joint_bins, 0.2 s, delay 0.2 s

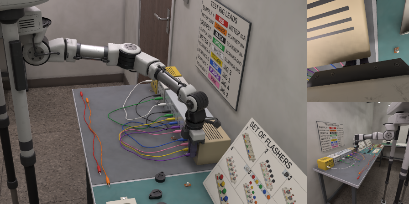R joints 19 84 98 65 -88 -80 -65, 637 -501 46, 1 -1 -100, -35 -94 0, 10. Torso joints 676. Base. Camera -254 -1430 946, 53 71 -47, 82 -58 5

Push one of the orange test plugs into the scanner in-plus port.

127 130 127 131 128 126 127 58 128 128 128 128
